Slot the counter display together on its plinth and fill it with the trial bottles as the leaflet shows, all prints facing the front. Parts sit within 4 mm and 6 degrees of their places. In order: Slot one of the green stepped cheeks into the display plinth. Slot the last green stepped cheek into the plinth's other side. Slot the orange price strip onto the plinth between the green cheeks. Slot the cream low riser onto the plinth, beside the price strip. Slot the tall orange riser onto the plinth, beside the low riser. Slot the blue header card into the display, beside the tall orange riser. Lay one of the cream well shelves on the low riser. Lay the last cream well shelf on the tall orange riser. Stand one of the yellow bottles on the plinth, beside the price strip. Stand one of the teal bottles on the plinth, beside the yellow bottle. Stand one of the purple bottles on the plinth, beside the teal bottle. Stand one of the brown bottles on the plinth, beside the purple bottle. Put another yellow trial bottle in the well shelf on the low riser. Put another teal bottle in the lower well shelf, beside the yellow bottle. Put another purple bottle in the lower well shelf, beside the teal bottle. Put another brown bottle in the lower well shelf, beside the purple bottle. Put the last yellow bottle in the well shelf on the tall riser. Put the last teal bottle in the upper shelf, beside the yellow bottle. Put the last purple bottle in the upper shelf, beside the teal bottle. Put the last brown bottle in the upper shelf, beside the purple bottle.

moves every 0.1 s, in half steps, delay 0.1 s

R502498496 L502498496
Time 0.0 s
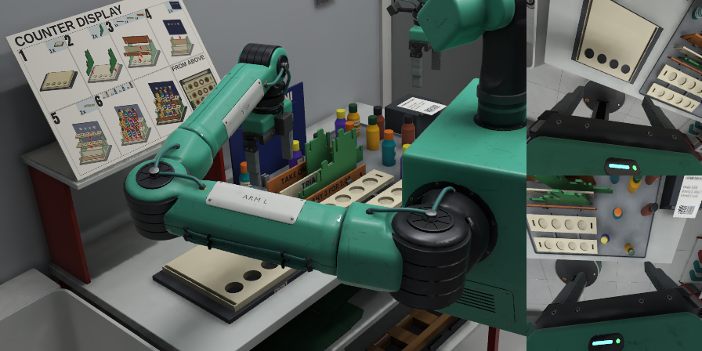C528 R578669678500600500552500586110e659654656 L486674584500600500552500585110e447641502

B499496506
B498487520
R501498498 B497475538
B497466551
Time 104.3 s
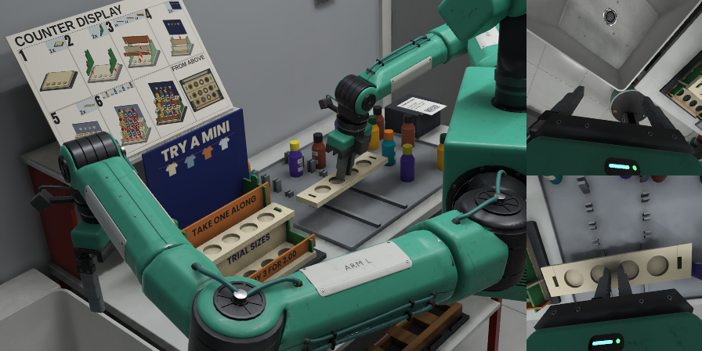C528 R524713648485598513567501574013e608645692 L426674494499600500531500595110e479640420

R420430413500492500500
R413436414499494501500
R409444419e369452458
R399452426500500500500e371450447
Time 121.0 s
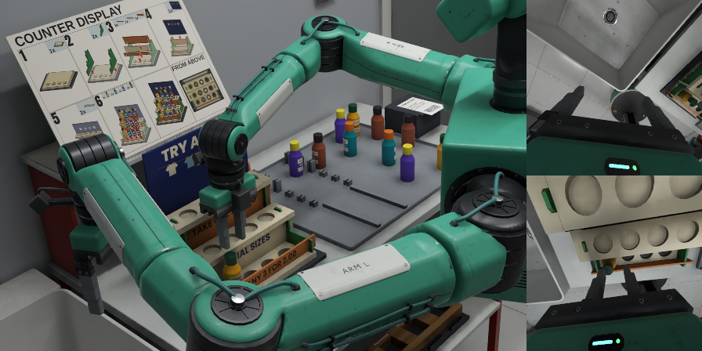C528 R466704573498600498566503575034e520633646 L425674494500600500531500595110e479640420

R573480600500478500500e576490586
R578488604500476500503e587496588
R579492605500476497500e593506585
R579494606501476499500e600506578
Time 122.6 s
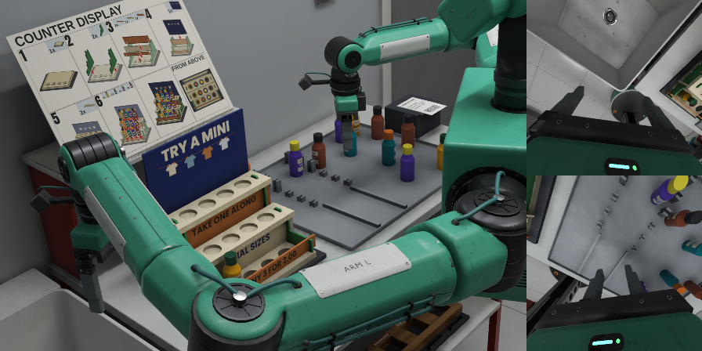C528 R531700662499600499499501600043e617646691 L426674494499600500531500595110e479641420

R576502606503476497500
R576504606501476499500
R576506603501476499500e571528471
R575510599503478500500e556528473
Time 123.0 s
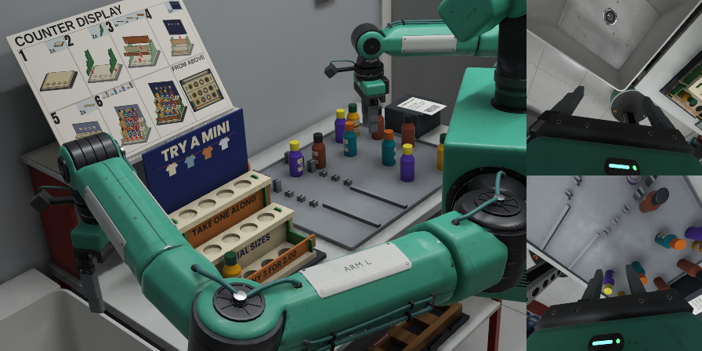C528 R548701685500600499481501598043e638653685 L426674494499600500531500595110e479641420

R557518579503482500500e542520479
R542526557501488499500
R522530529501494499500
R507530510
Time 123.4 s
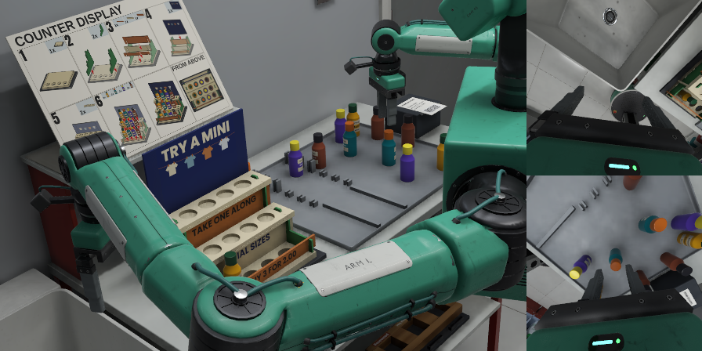C528 R559705700500600499470501595043e649658680 L426674494499600500531500595110e479640420

R503516500
hold
hold
hold
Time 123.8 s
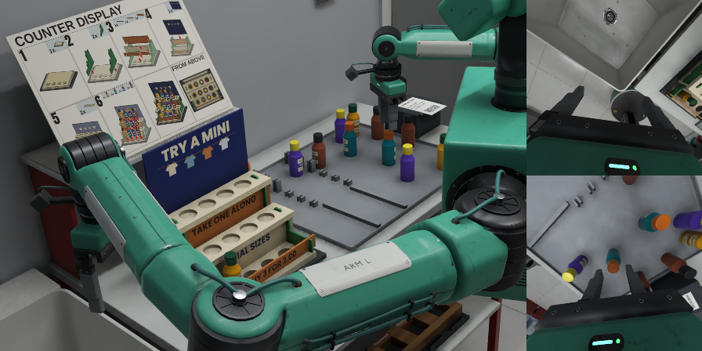C528 R559709701500600500469500595043e649658680 L426674494499600500531500595110e478640420

hold
hold
R500498497
R500498494
R500498494
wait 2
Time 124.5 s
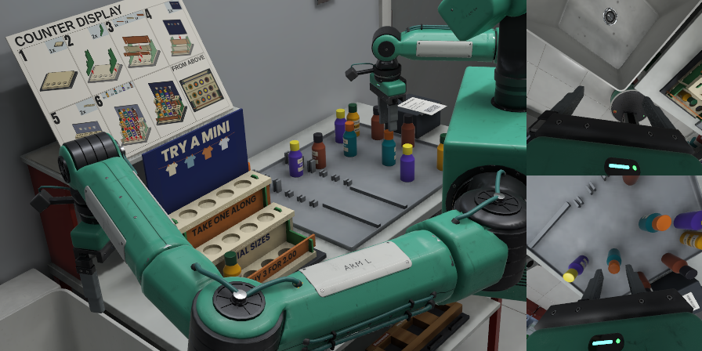C528 R559709700500600500469500595043e649658680 L426674494499600500531500595110e479640420

R501514496
R501530496
R501536496
R503530497
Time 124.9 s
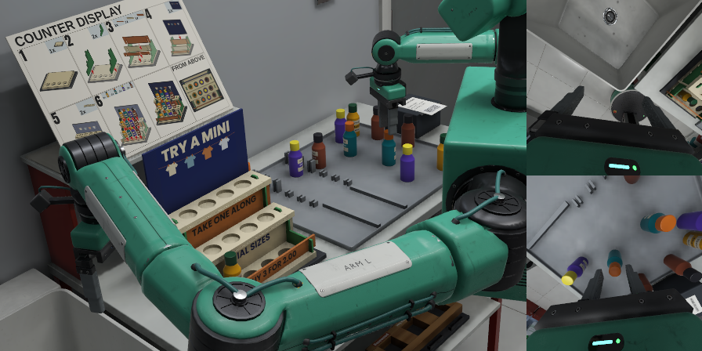C528 R559712700501600500469500595043e649657680 L426674494499600500531500595110e479640420

R503518497
R501504499
hold
R501496499500500500460
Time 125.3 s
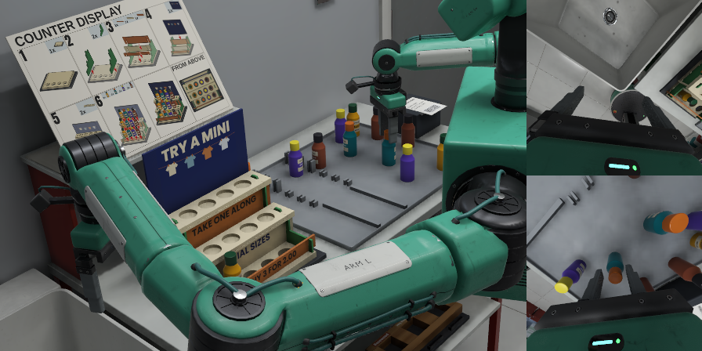C528 R559717700500600500469500595043e649657680 L426674494499600500531500595110e479640420

R501498499500500500460
R501498499500498500468
hold
hold
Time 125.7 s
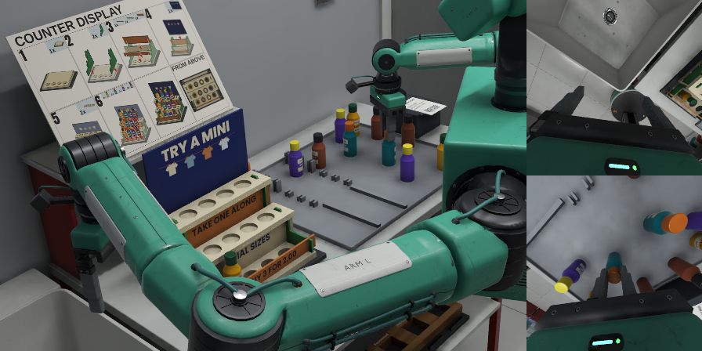C528 R559717700501600500469500595023e649657680 L426674494499600500531500595110e479640420

hold
R501478499
R501460496500502500500e496506502
R497452489e494506503
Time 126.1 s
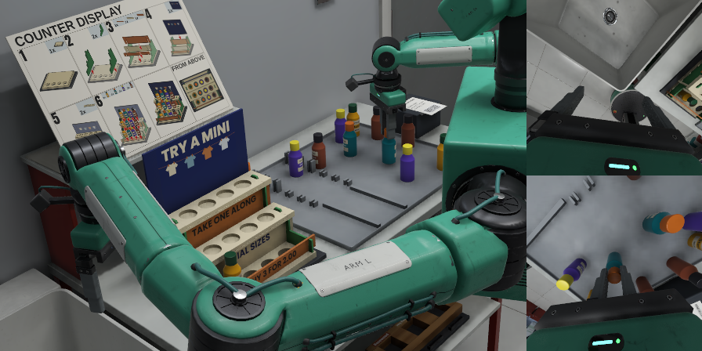C528 R559714700501600500469500595022e649657680 L426674494499600500531500595110e479640420

R490454479500504500500
R473464450500512500500
R458476422500518500500
R444480400500522500500
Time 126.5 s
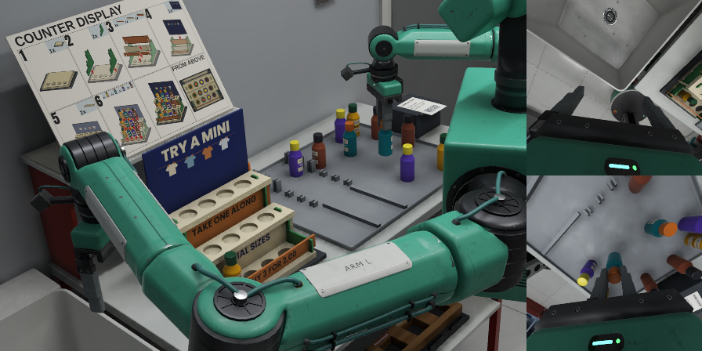C528 R555706692501600500475500597022e647657681 L426674494499600500531500595110e478641420

R438482386499526501500
R435486380499528501500
R435488380499528501500
R435490380499528501500e392462527
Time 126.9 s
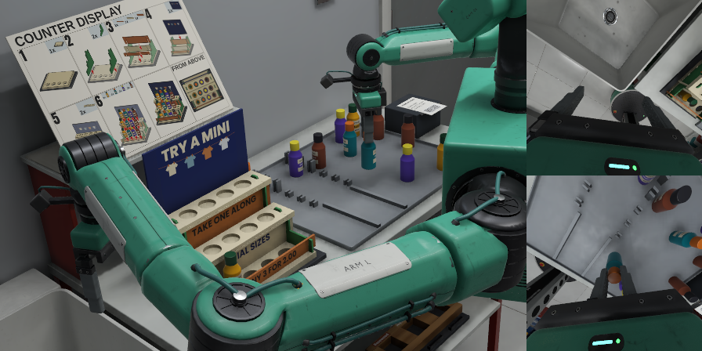C528 R541703668500600500495500600022e634652687 L426674494499600500531500595110e478641420

R435490380499528501500e379452520
R435488380499528501500e364454512
R433488381500528500500e354456502
R433490381497528500500e350460490
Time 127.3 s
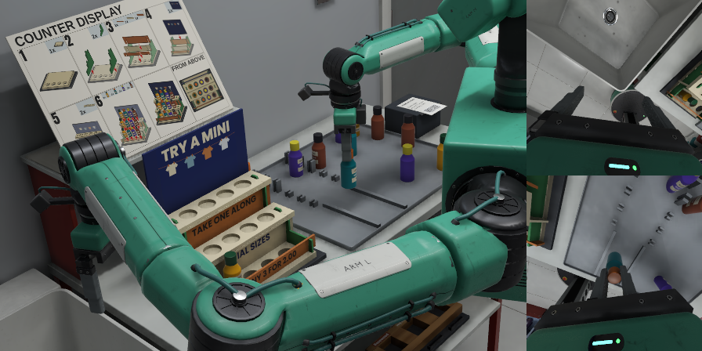C528 R526701643500600500516500599022e609643692 L426674494499600500531500595110e479641420

R432490380499528501500e349458478
R433492381499528501500e349462464
R430492382499530501500e350468451
R425490384499530501500e356472440
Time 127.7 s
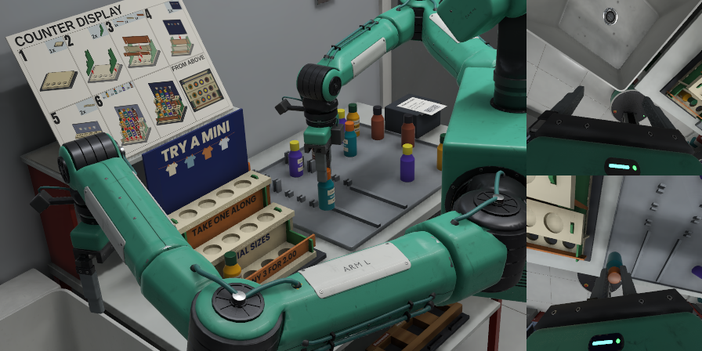C528 R511699617500600500536500593022e576634687 L426674494499600500531500595110e479640420

R421492389499528501500e364476428
R414492393499528501500e374482421
R407494398499528501500e382486412
R403504408499528501500
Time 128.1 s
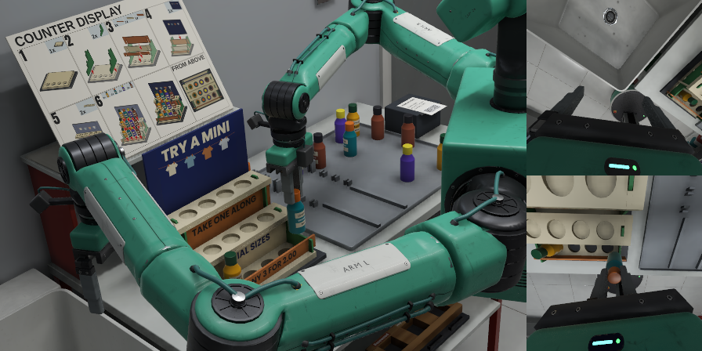C528 R493698594500600500556500583022e547628672 L425674494499600500531500595110e479640420

R403514419499526501500
R416528437499522504500
R440540459499514504500
R470542482499508501500
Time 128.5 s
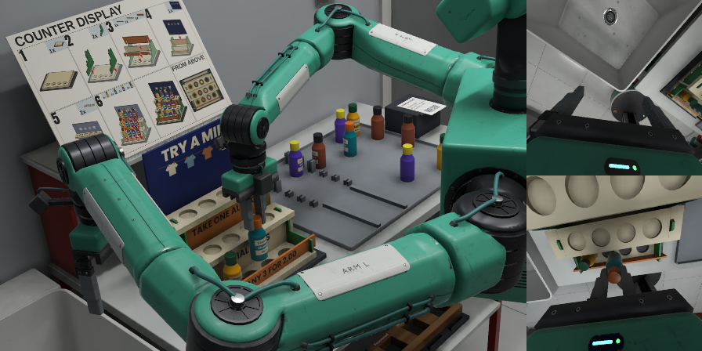C528 R474703577500600500569500572022e527629655 L425674494500600500531500595110e479640420

R491536497
R499522501e494508494
hold
R501498501
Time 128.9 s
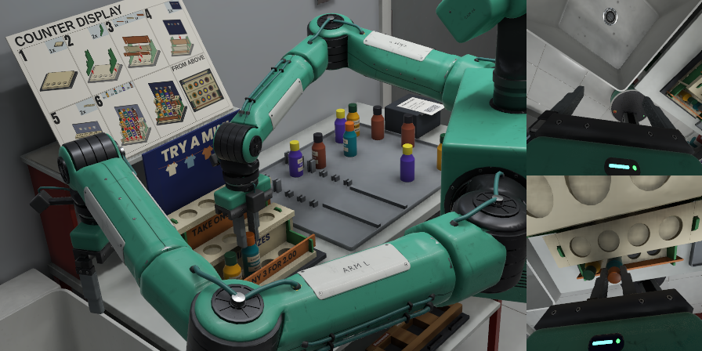C528 R472709576500600499571501571022e523634651 L426674494499600500531500595110e479641420

hold
hold
hold
R503498503
R504498504
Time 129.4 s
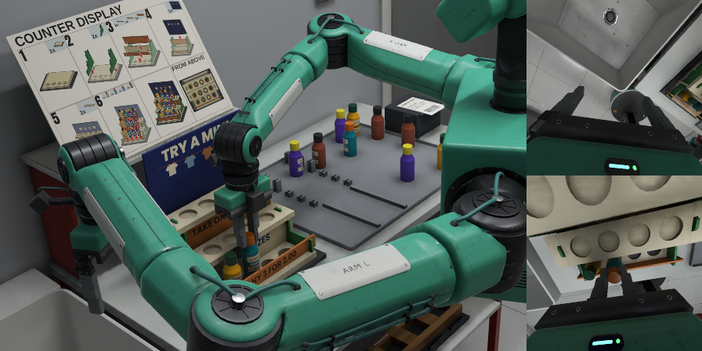C528 R471709576500600499571501571022e523633651 L425674494499600500531500595110e479641420

R504498504
hold
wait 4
R501504501
R500510503499498501500
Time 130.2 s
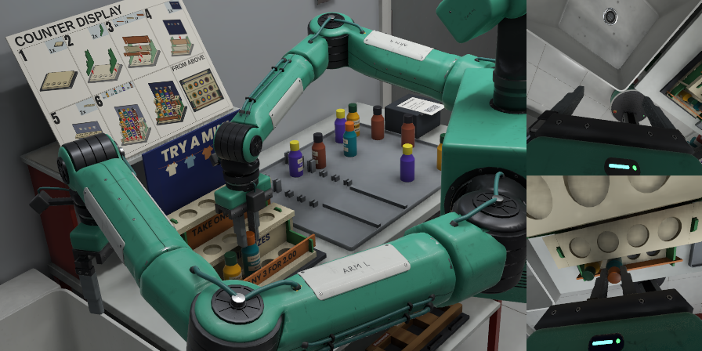C528 R472709577500600499571501571022e524633651 L425674494500600500531500595110e479641420

R501516501
R503518503
R504516501
R503512500
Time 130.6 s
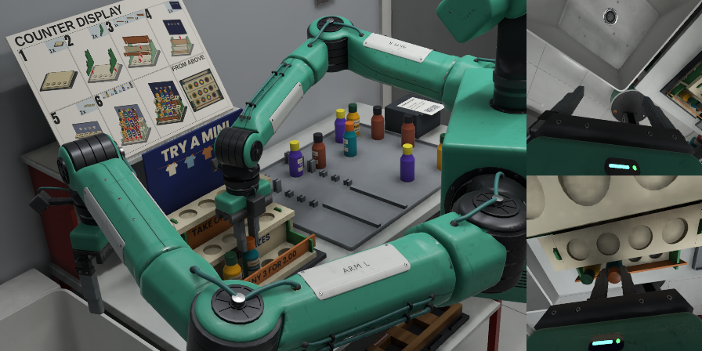C528 R471713577499600499570501571022e523635652 L425674494499600500531500595110e479641420

R503506500
hold
hold
R501500501500500500511
hold
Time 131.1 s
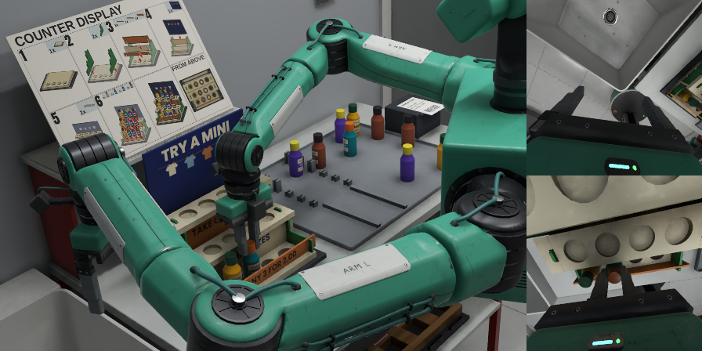C528 R471714577499600499570501571022e523636651 L426674494499600500531500595110e479641420

hold
hold
hold
hold
R503482503
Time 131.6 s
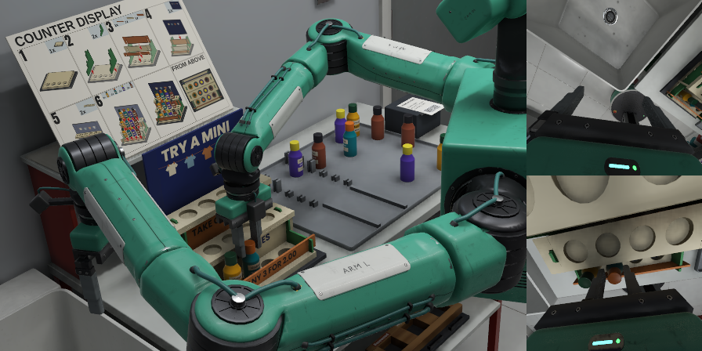C528 R471715577499600499570501571033e523637651 L425674494500600500531500595110e479641420

R504464504
R509452517500498500500
R516450535500494500500
R527448564500490500500e548472548
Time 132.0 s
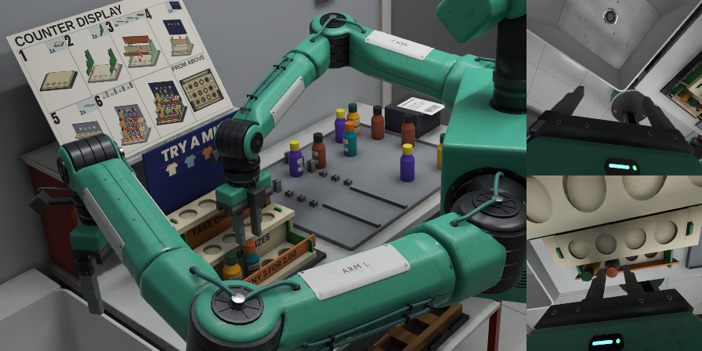C528 R472707579499600499569501572033e525634653 L425674494500600500531500595110e479641420

R536450592500488500503
R542454609500484500500
R544462616500482500500
R540470621501482499500e591500567
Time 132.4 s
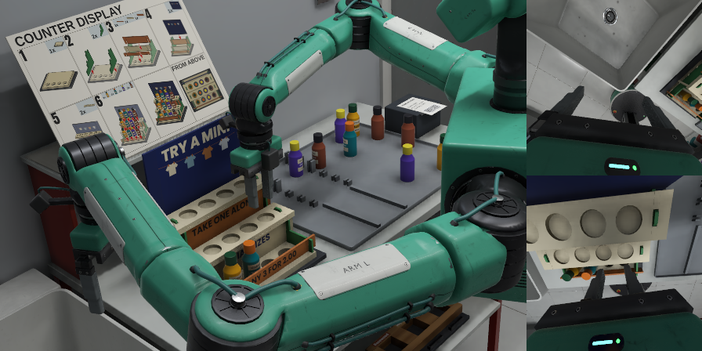C528 R480697599499600499561502579036e539629667 L426674494499600500531500595110e479640420

R537476624501482499503e591502559
R534486626501482499500e590512553
R531496627501482499500e585520545
R527504628501482499500e579520536
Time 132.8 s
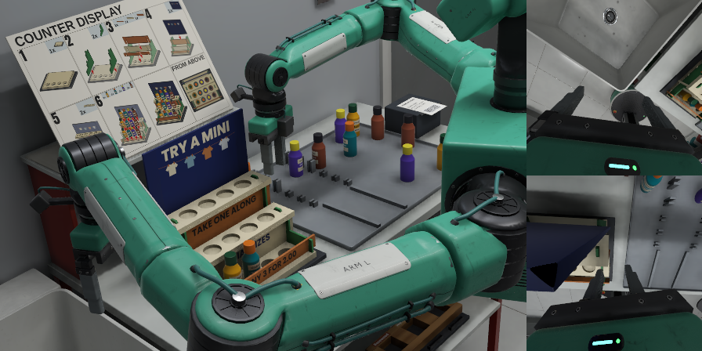C528 R488693626500600499550501587039e560630680 L426674494499600500531500595110e479640420

R524510628503480500500e570520528
R523514627503480500500e566522524
R522516625501482499503e557522518
R520518627501482499500e550520514
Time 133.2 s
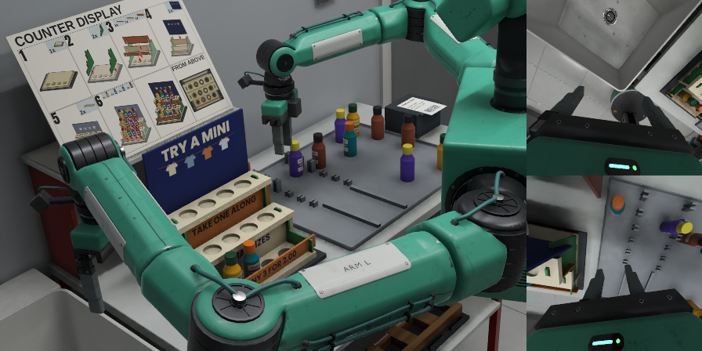C528 R493696654500600499537501593041e577635688 L426674494499600500531500595110e479640420

R519520625501482501500e544522512
R517522621501482501500e531518508
R517526616503484500500e523514505
R515526594503488500500
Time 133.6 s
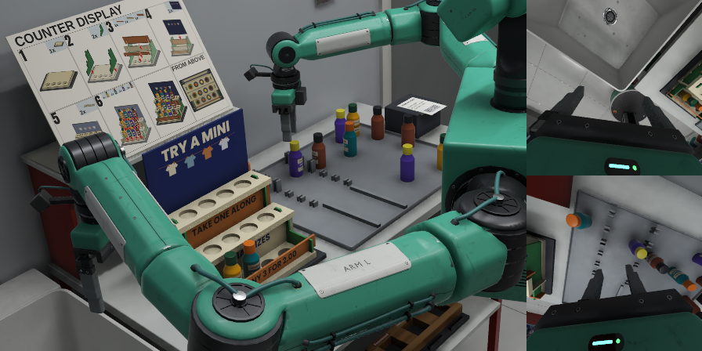C528 R497701681500600499524501597042e588639690 L426674494499600500531500595110e479640420

R510526568501490501500
R505528535
R503526511
R501516499501500499500
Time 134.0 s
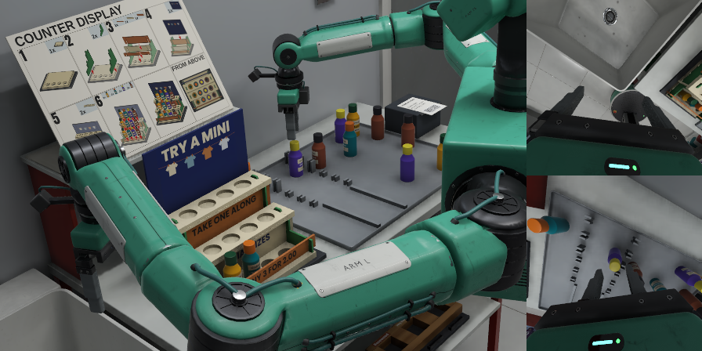C528 R498707694500600500518500598042e591642691 L426674494499600500531500595110e479640420

hold
hold
hold
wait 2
R501496496
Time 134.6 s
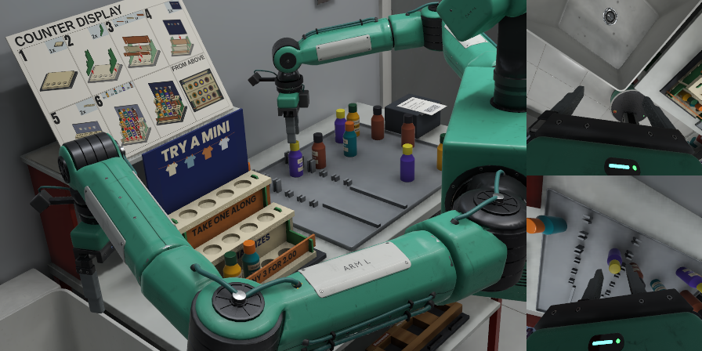C528 R498709694501600500518500598042e591643691 L426674494499600500531500595110e479640420

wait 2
R501498499
hold
R501500499
R501512499
R501528501499502501500
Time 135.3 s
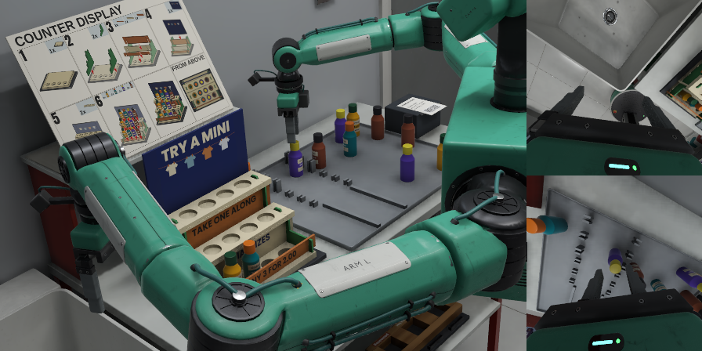C528 R498709693501600500518500598042e591643691 L426674494499600500531500595110e479640420

R503534503
R503532500
R501518499
R501506499
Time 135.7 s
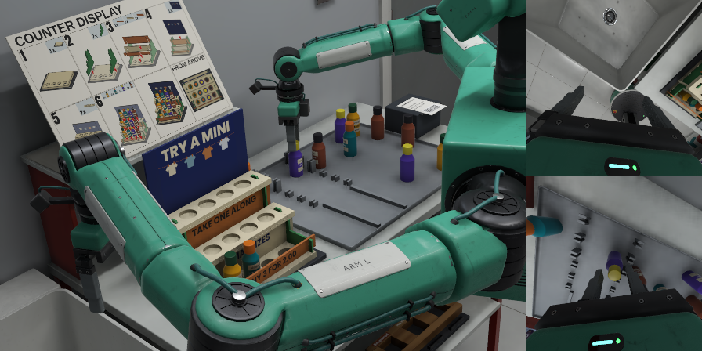C528 R498716694500600499519501598042e590645691 L426674494499600500531500595110e479640420

R501498499
R503496497500500500460
R501496499500500500460
R501498499500500500460
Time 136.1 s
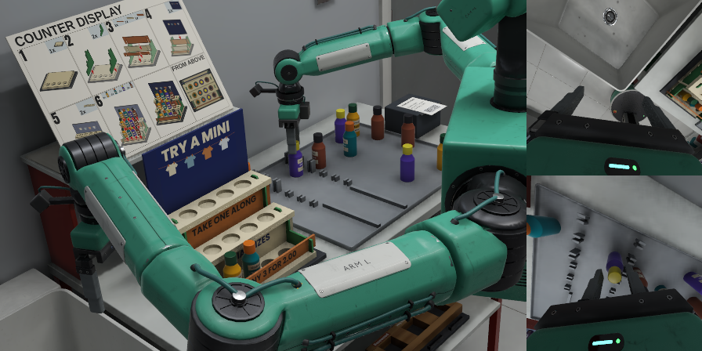C528 R498716694500600499519501598042e590645691 L426674494499600500531500595110e479640420

hold
hold
R501498499501500501461
hold
R501498499500500500500
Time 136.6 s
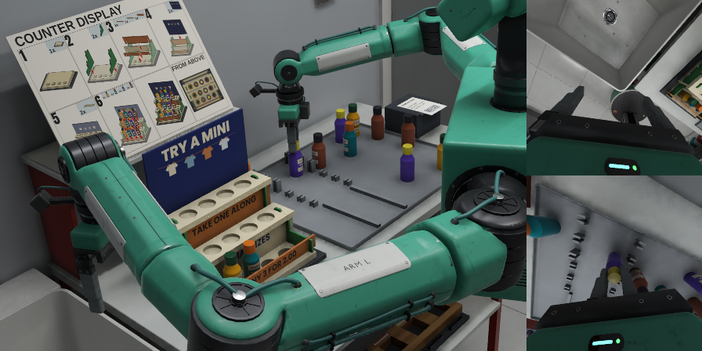C528 R498717694500600500519500598023e590645691 L426674494499600500531500595110e479640420

hold
hold
R501478499
R503458497e499484499
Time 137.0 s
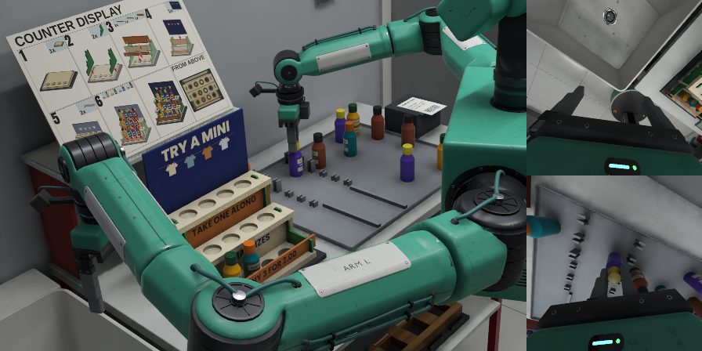C528 R498717694500600500519500598022e590645691 L426674494499600500531500595110e479640420

R505436489e501476499
R506426473500504500500
R511430439500508500500
R517446403500512500500
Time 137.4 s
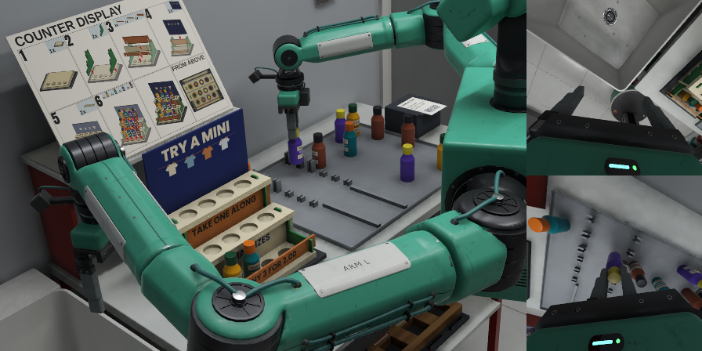C528 R499705691500600500520500598022e592641691 L426674494499600500531500595110e479640420

R521464382501516499500
R522478372499516499500e489486497
R524486368499516499500e479486496
R522490369497516500500e472488495
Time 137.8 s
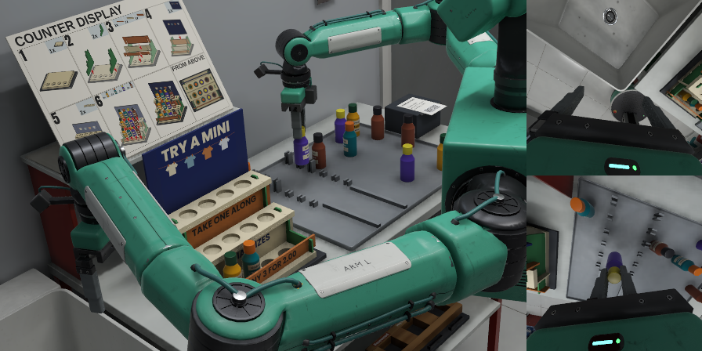C528 R503696668500600500530500595022e593639691 L426674494499600500531500595110e479640420

R522494366497518500500e460484493
R519496367499518499500e445480489
R515496365500518500500e430476483
R508498367499518501500
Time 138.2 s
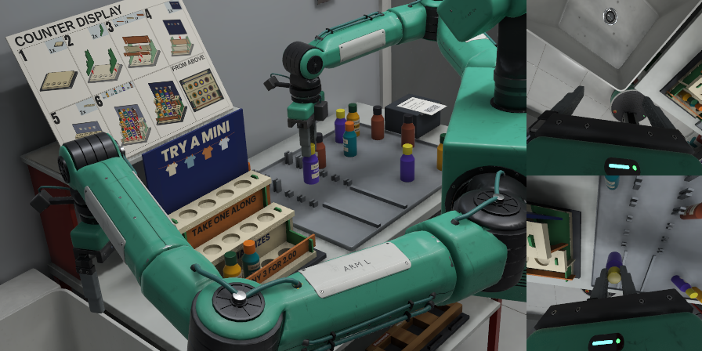C528 R507695640500600500542500591022e585635689 L426674494499600500531500595110e479640420

R497500367497518500500
R485502367497520500500
R460506377500520500500e374476441
R435512388500520500500e371480427
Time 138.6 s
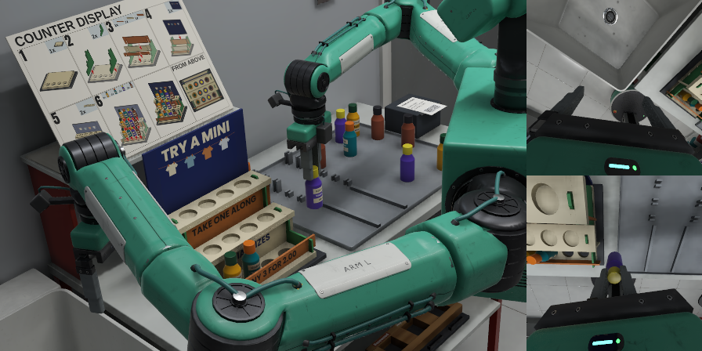C528 R506695612499600500555500584022e565630683 L426674494499600500531500595110e479640420

R413518406497518500500e382496424
R403526422497518500500e396508426
R419538443499514501500
R445548462500508503500
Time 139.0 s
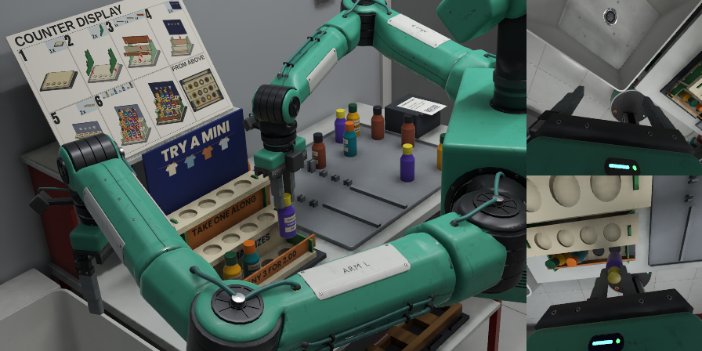C528 R488699591501600500566500575022e540628667 L425674494499600500531500595110e479641420

R473546482499504504500
R491536495
R500522500
R501506501500500500500
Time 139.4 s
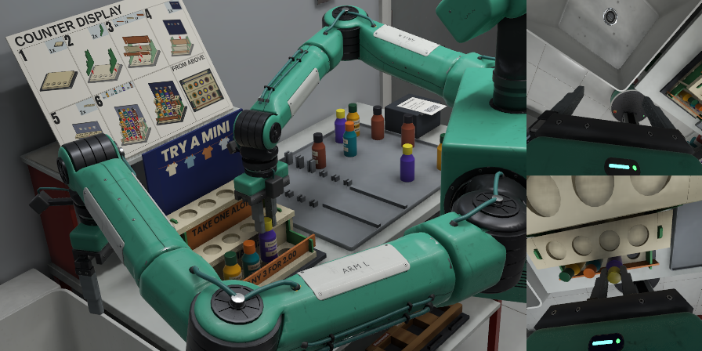C528 R481708586499600500569501572022e532633661 L425674494499600500531500595110e479640420

hold
hold
hold
hold
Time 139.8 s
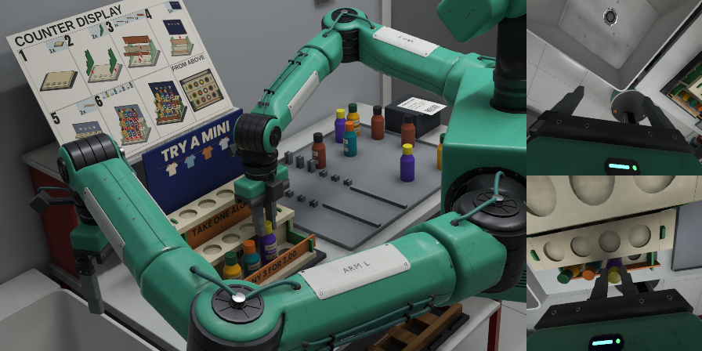C528 R480709586499600500569501572022e532634661 L425674494499600500531500595110e479640420

R503500503
hold
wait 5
R503504503497502500500
R503510503
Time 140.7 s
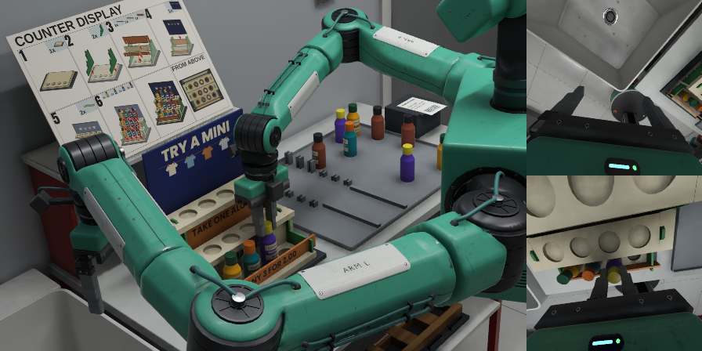C528 R480710586499600499569501572022e532634661 L425674494499600500531500595110e479640420

R504514501
R503516500
R503516500
R501512501
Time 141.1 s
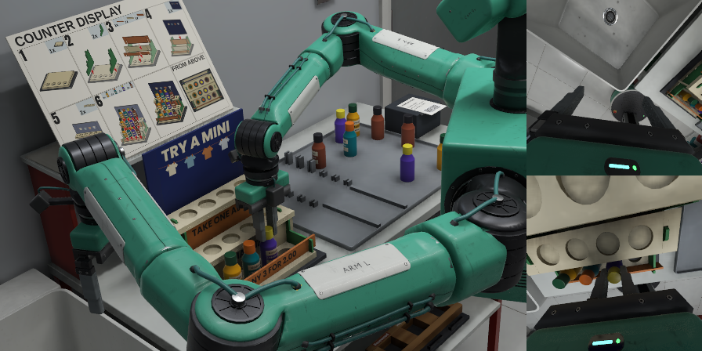C528 R481713586499600498570501572022e532636662 L425674494499600500531500595110e479640420

R501506501
hold
R504500501
hold
R503500500500500500511
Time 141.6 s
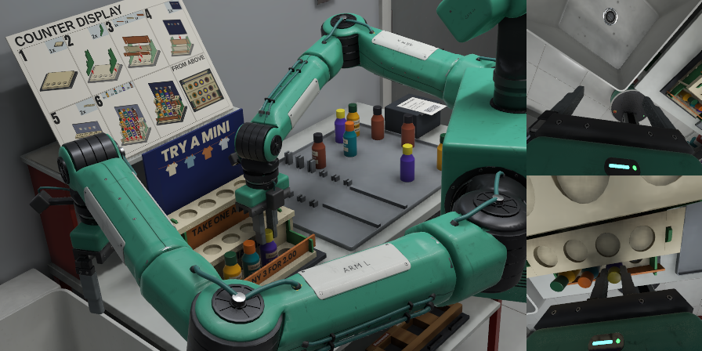C528 R481715586499600499570502572022e532637662 L426674494499600500531500595110e479640420

hold
hold
hold
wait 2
R503480503
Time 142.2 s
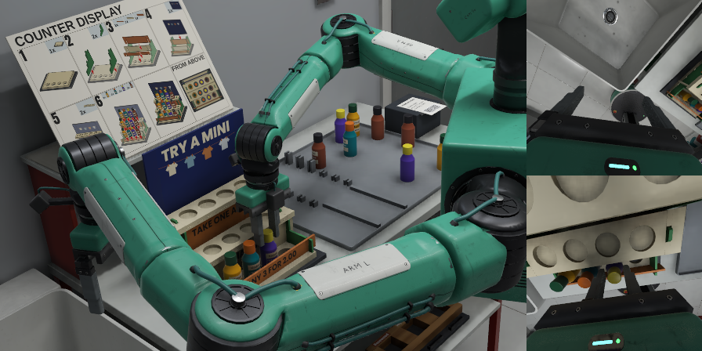C528 R481715586499600499570501572033e531637661 L425674494499600500531500595110e479640420

R504460504
R512448520500496500500e520472514
R522446540500488500500e536470526
R537456574500480500500e565486554
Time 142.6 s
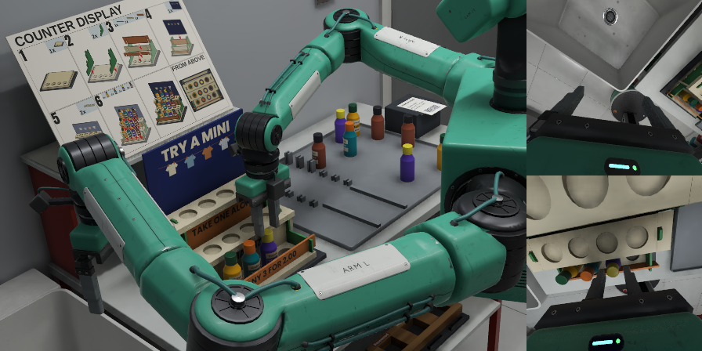C528 R481708588499600499569501573033e534633663 L425674494500600500531500595110e479640420

R549470602500472500500e588496567
R557482617500468500500
R561490622500466500503
R562494620500464500500
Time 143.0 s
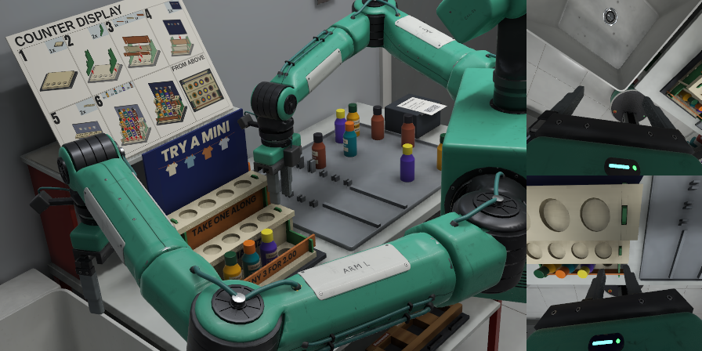C528 R491701607499600498554502584033e552632677 L426674494500600500532500595110e479641420

R561496619501464499500e614516548
R560496620501466499500e617516539
R561498619503466500500e617524531
R562500620503466500500e612528521
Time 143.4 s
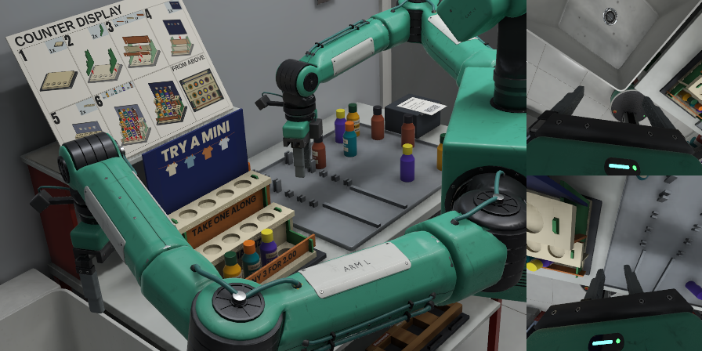C528 R504700633500600498530502596036e579636688 L426674494499600500531500595110e479640420

R560498620501466499503e606524513
R560498620501466499500
R560498620503466500500
R560500620503466500500
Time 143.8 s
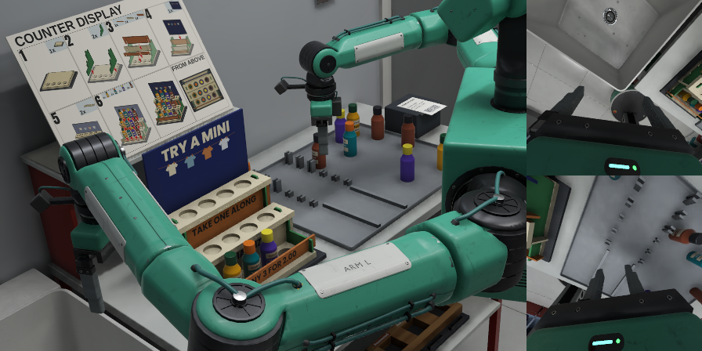C528 R517700660500600499504501600039e605642692 L426674494499600500531500595110e479641420

R560500620503466500500
R561500619501466499500
R560498620501464499503
R560498620503466500500
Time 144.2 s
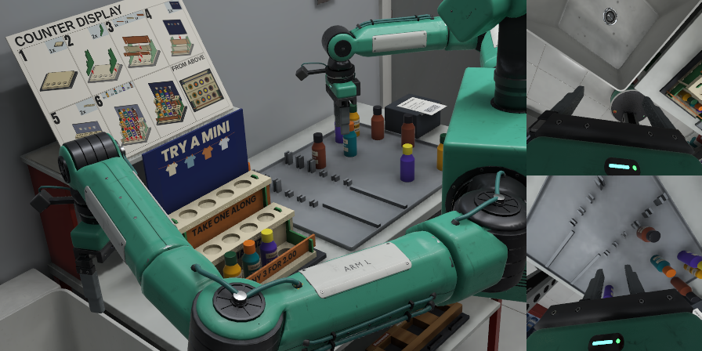C528 R530701686500600499478501598039e623648690 L426674494499600500531500595110e479641420

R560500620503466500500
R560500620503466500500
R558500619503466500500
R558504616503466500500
